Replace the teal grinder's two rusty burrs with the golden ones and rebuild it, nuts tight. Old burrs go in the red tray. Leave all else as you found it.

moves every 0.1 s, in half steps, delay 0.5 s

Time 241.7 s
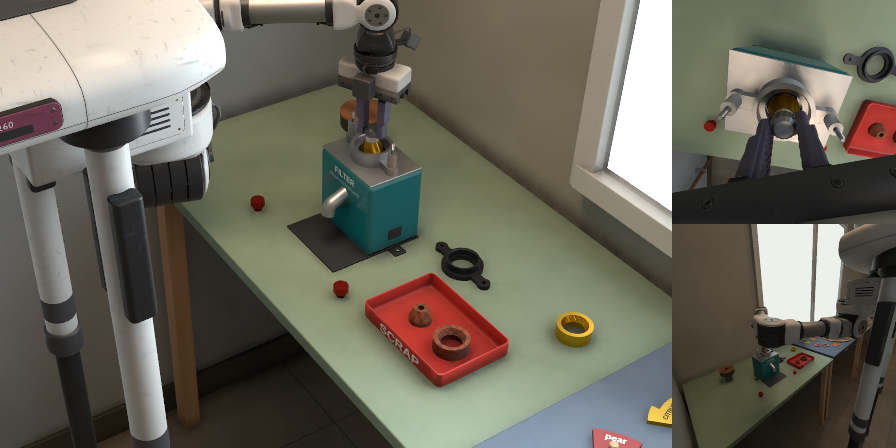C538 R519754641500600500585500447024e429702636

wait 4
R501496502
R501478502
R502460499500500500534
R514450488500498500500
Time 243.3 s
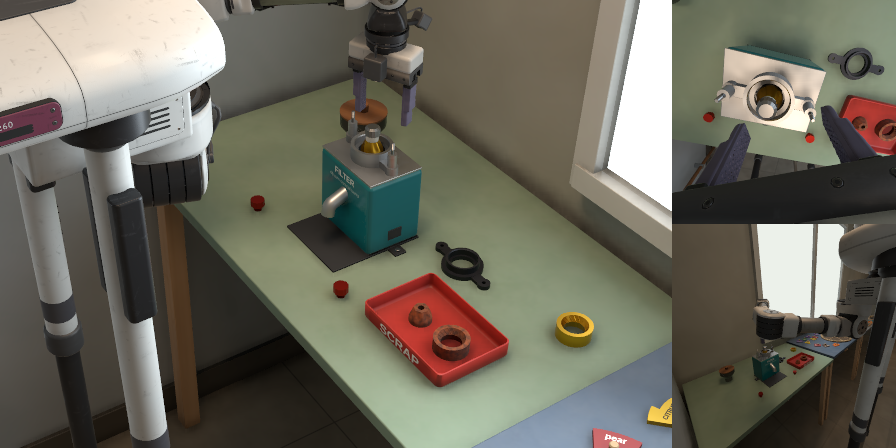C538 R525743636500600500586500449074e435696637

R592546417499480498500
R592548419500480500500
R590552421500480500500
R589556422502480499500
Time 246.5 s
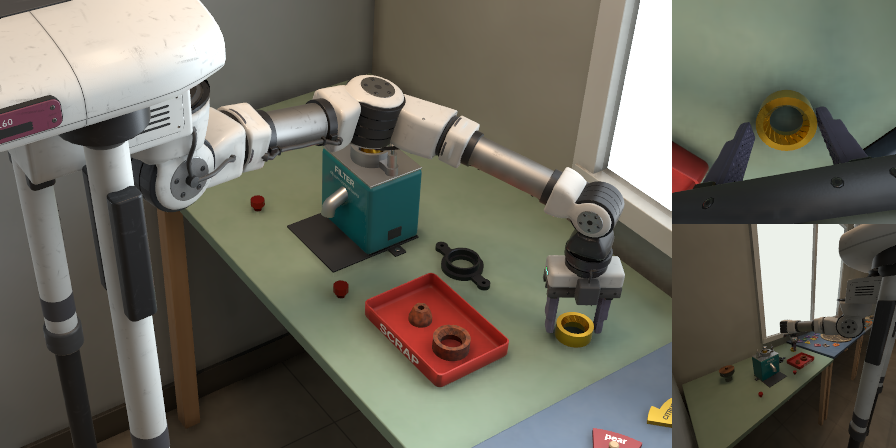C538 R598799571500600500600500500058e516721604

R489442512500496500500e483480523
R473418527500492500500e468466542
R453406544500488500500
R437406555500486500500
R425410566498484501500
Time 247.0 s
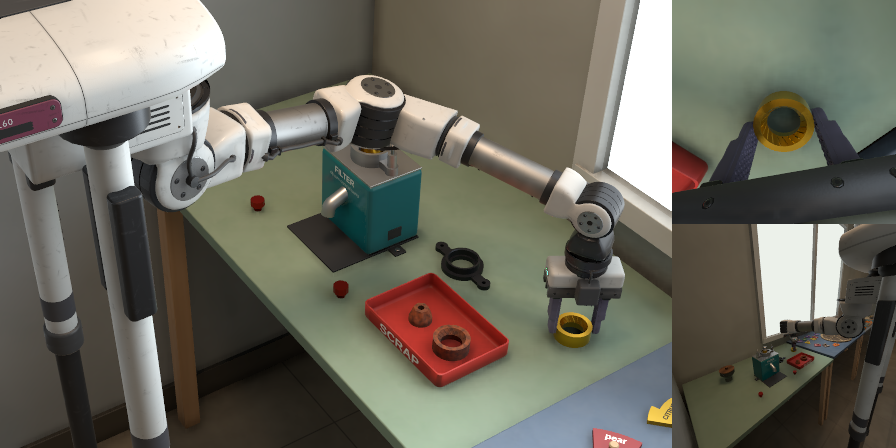C538 R598799571499600500600501500057e516721604

R419418571498482501500
R419424574500480500500
R417428575500480500500
R416430577498480501500
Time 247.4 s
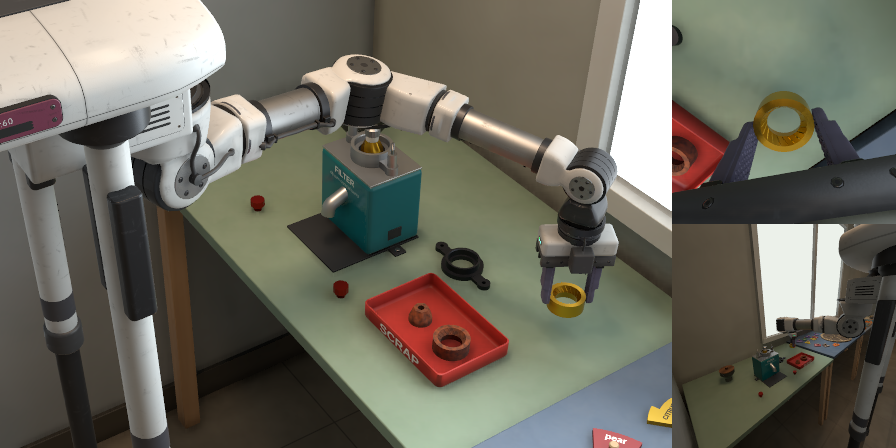C538 R592784576500600500600500505057e510714612

R411434578500480503500
R410438579501480502500
R408440581500478500500
R408444583498480501500
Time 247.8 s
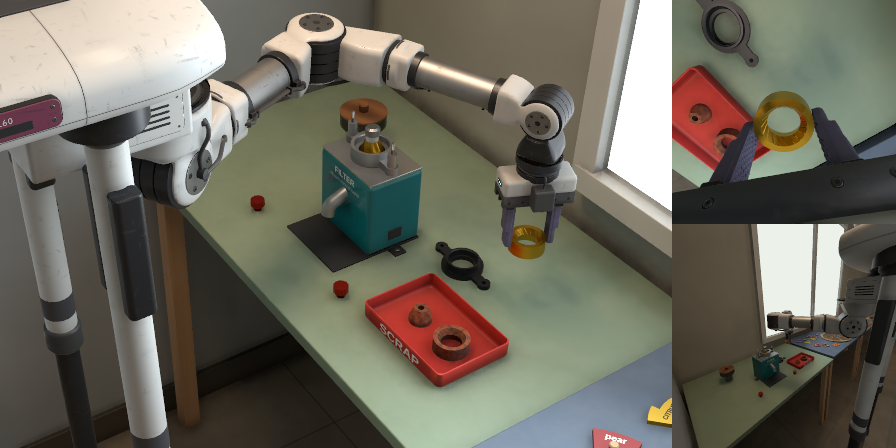C538 R576767590500600500599500517057e493705626

R408448583498480501500e397486513
R407456585500482500500e399488506
R404462585500482500500e397488500
R405474583500484500500
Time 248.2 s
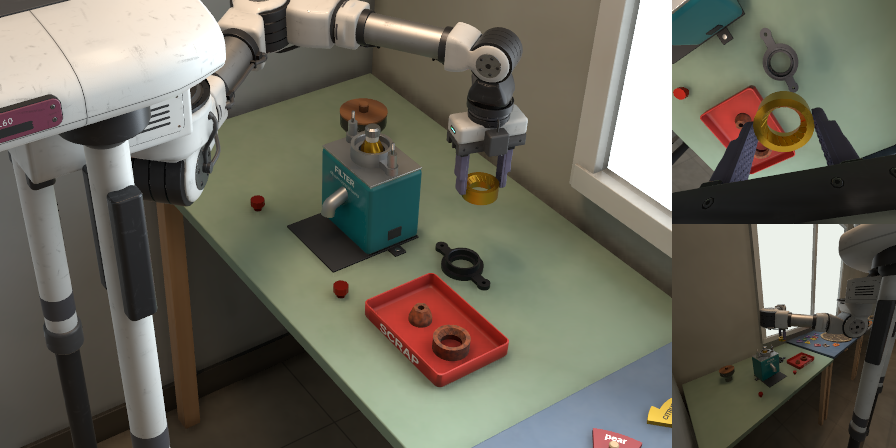C538 R558753606500600500595500531057e472697634

R413490577500486500500
R435516557501490502500
R459536536501494502500
R482548516
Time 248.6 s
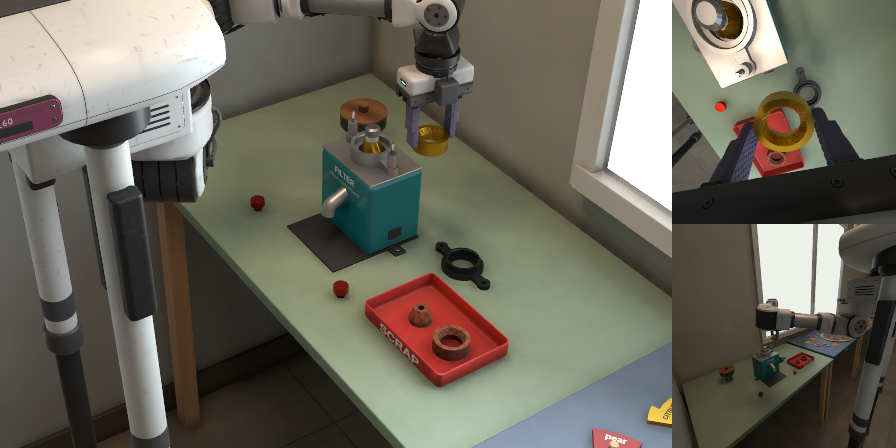C538 R539743624500600500590500544057e449693637

R494548505
R500542500
R500532500
R500518500
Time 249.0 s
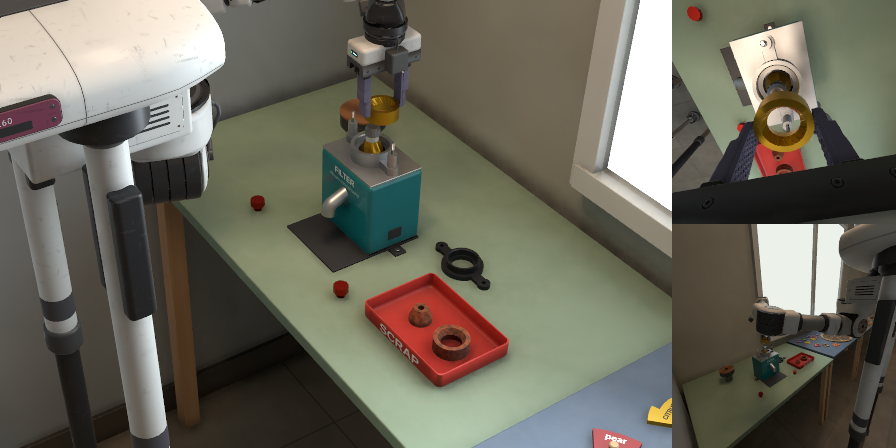C538 R521741639500600500585500553057e431693636

hold
hold
hold
R502498499
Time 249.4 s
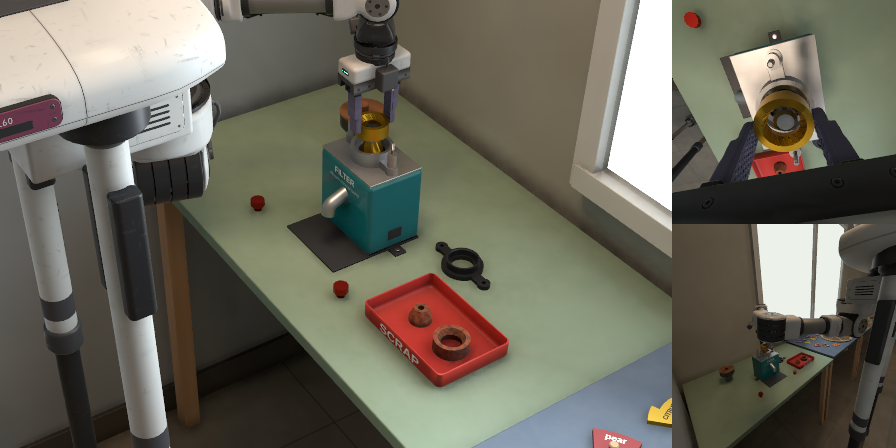C538 R519751641500600500584500554057e429698636

R503500497500498500500
R503508497
R502518499
R500522500
R500518500
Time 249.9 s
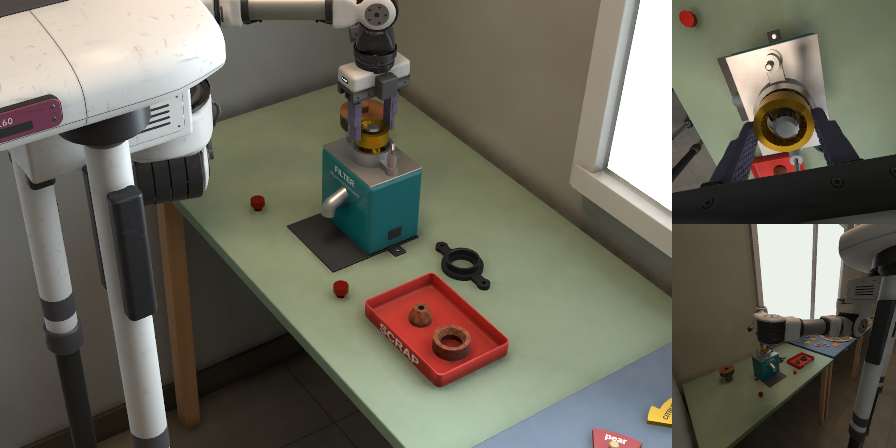C538 R519754641500600500584500554057e428699636

R500510500
hold
hold
R500502500
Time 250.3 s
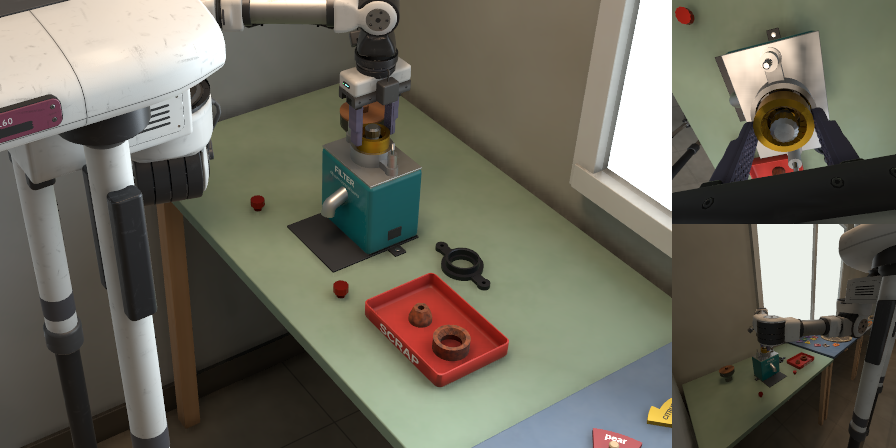C538 R519756641500600500584500555057e429700636

hold
R500504500
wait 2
R500502500499500498513
R500500500499500498517
hold
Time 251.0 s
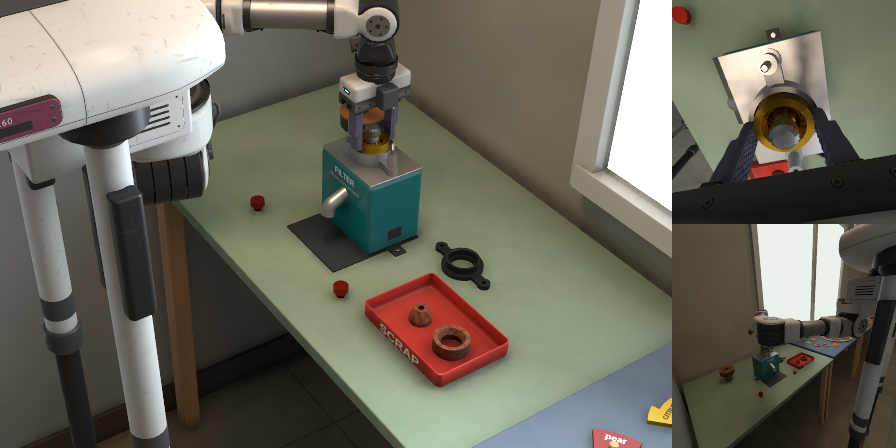C538 R519758641499600500584500555057e429701636

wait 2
R500498500
R500486500
R500470500
R500456500
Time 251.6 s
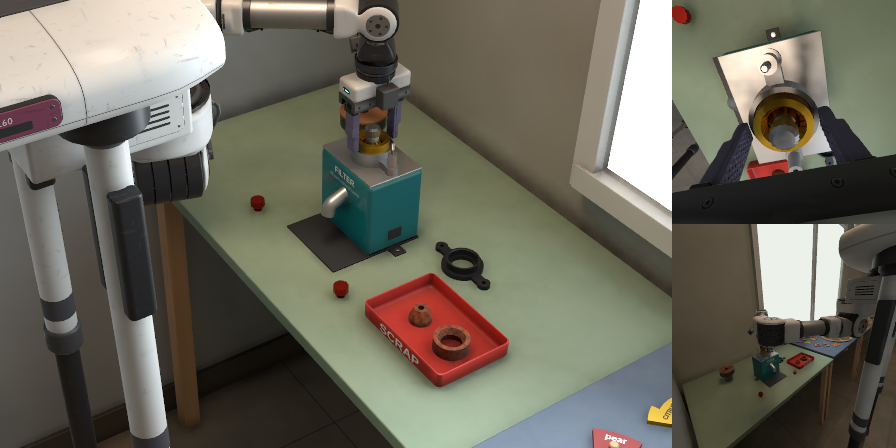C538 R519758641500600500584500555069e429701636

R503448497
R515446490
R531452478
R561470457
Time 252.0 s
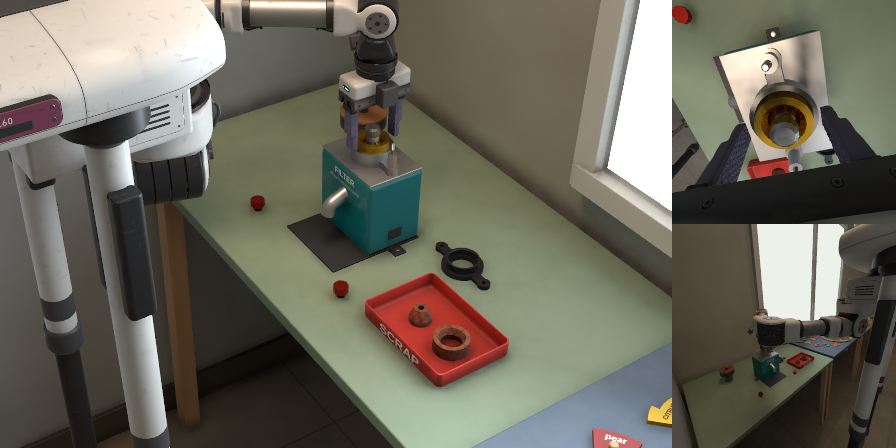C538 R519757641500600500584500555074e429701636

R586490440
R597520431500502500500
R597544431
R586568437
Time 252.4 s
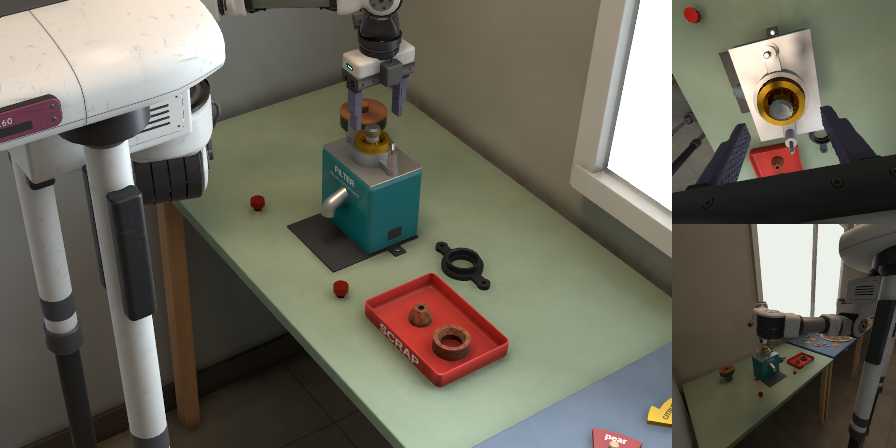C538 R521746640500600500584500555074e430696636

R576586444e581548495
R562602456500502500500
R549612465
R534616475
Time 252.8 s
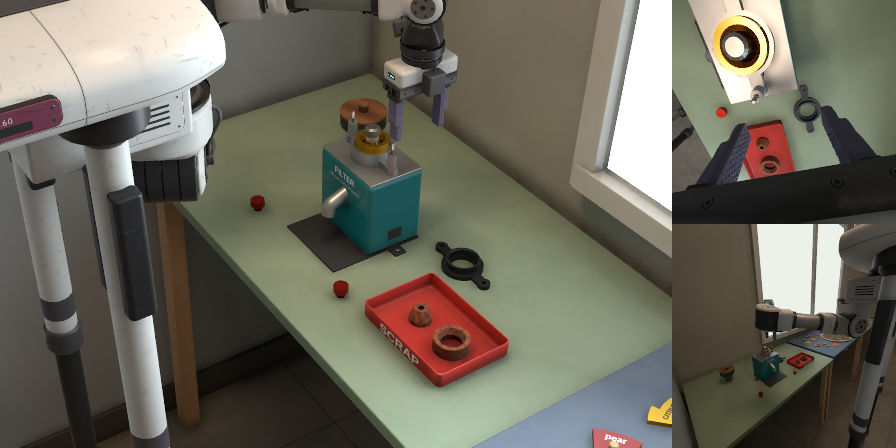C538 R539746627500600500584500554074e446693637

R521614482
R511592491
R505564496
R500532500
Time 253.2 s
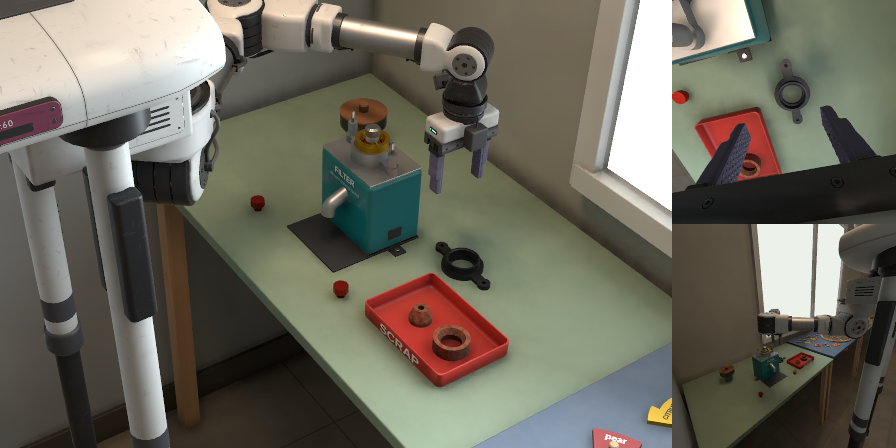C538 R554765616499600500585501553074e464702636

hold
R498500501
hold
R500504500
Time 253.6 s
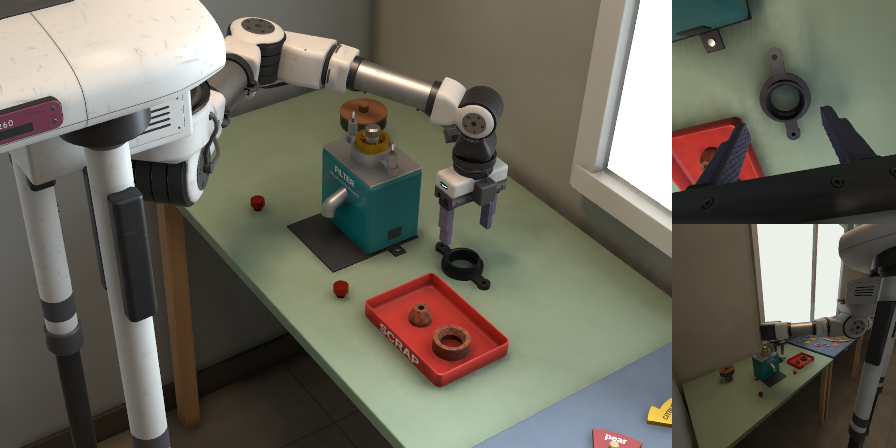C538 R558786613499600500585501553074e471713635

R501522502
R501542502
R500552500
R500548500
R500528500
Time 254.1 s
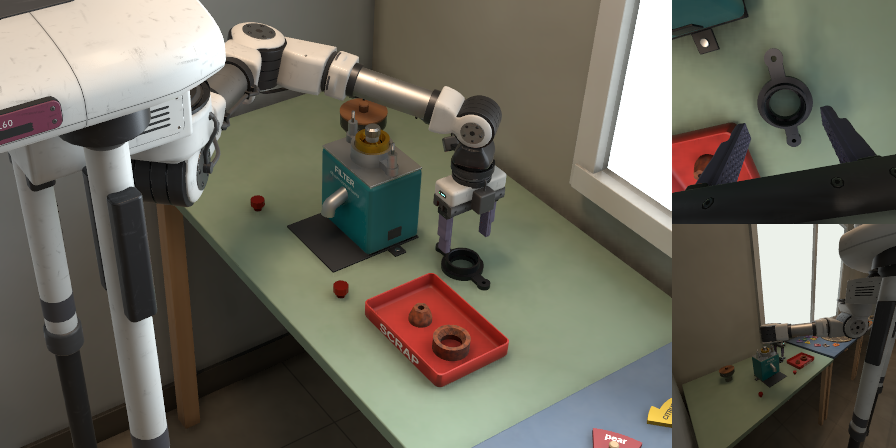C538 R558789613500600500585500553074e471715634

hold
hold
hold
R500502500500502500475
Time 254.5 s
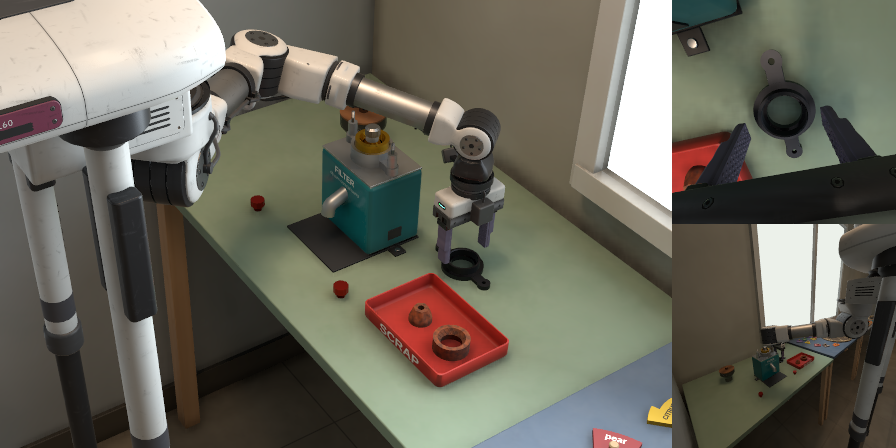C538 R558796614500600500585501553074e472718634

R502504499500502500460
R502502499500500500460
R500500500500500500460
R498500501500500500490
R500498500500500500490
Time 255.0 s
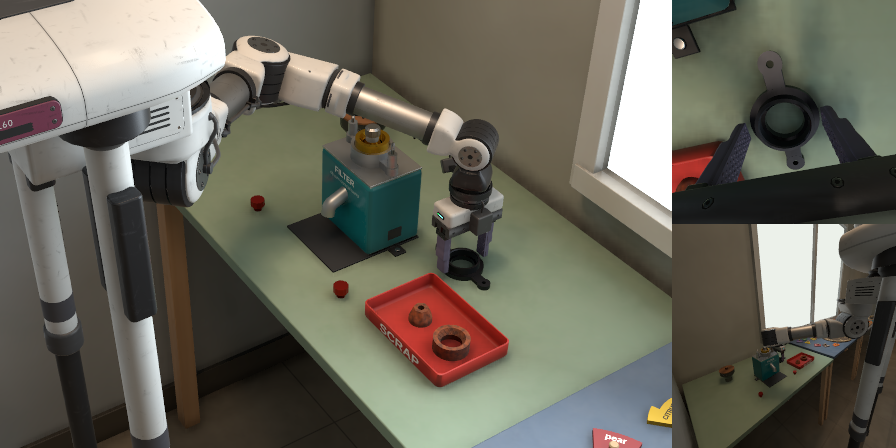C538 R558800614500600500585500553074e472720633

R500488500500500500490
R500472500
R500444503e495480504
R498418501
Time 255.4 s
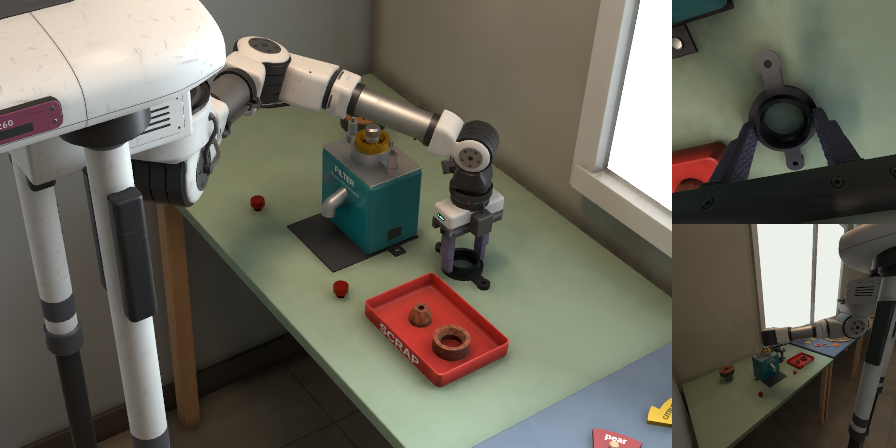C538 R558800613500600500585500553057e472720633

R497394503500498500500
R494382505
R489378509
R486378512
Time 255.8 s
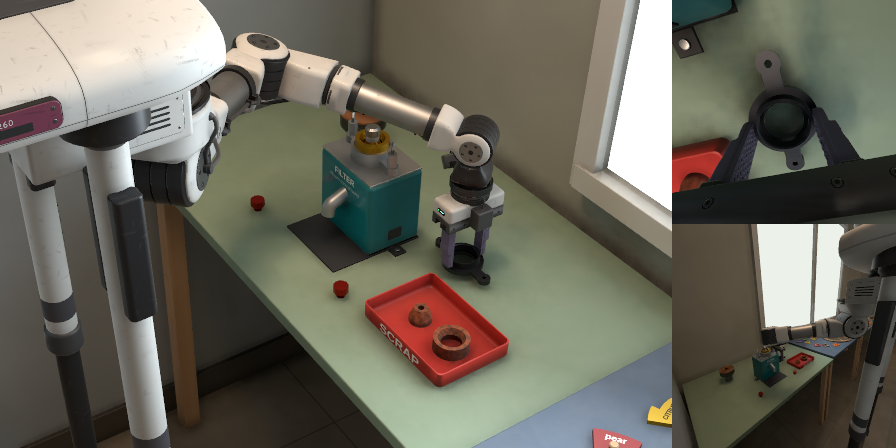C538 R558796614500600500585500553057e472719634

R480380517
R473384521500498500500
R460390530
R448400538
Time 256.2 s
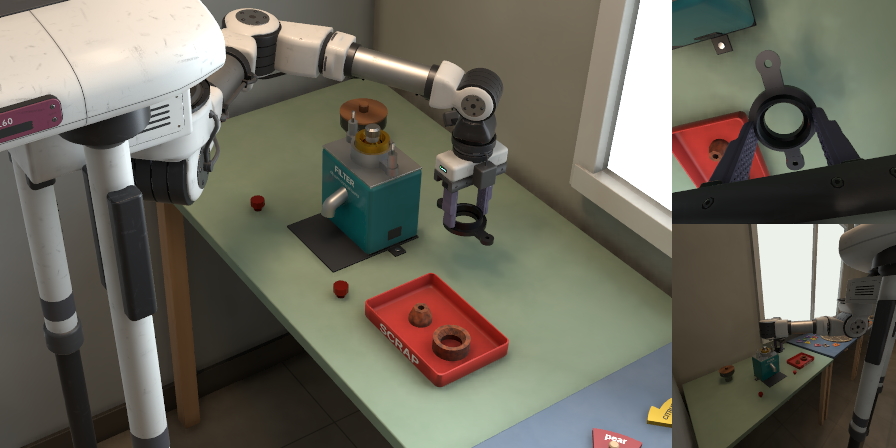C538 R557774614500600500585500553057e470709635

R433422548e432474504
R421448556
R412484564
R409512566
